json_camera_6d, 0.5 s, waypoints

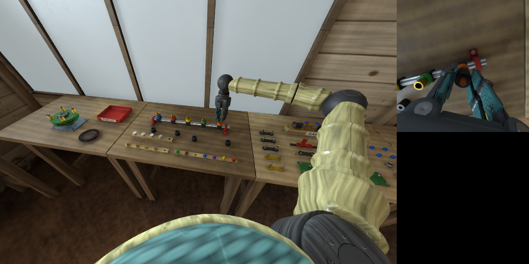R 146 -98 906, 0 73 69, 74 46 -49, 30. Head -22 43. Camera 666, 0 -73 -69
{"arm": {"position": [0.146, -0.098, 0.906], "rotation": [0.669, -0.510, 0.540, 0.743, 0.458, -0.488], "gripper": 0.030}, "head": [-0.389, 0.755]}

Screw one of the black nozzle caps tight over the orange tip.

{"arm": {"position": [0.146, -0.097, 0.907], "rotation": [0.990, 0.102, -0.100, -0.143, 0.678, -0.721], "gripper": 0.024}, "head": [-0.389, 0.755]}
